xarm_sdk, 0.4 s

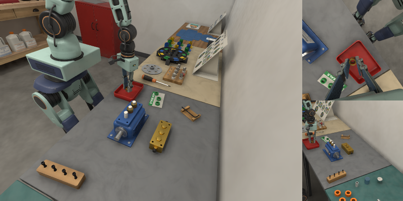R 328 73 63, 0 0 -100, -92 38 0, 23. Base. Camera 651 -516 541, -22 73 -64, 92 37 10
arm.set_servo_cartesian([327.8, 72.5, 63.1, 179.7, 0.1, -112.5])
arm.set_gripper_position(144)
base.move(0.0, 0.0, 0.0)

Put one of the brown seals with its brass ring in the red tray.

arm.set_servo_cartesian([327.8, 71.8, 40.2, 179.8, 0.1, -112.5])
arm.set_gripper_position(109)
base.move(-0.1, 0.0, 0.0)
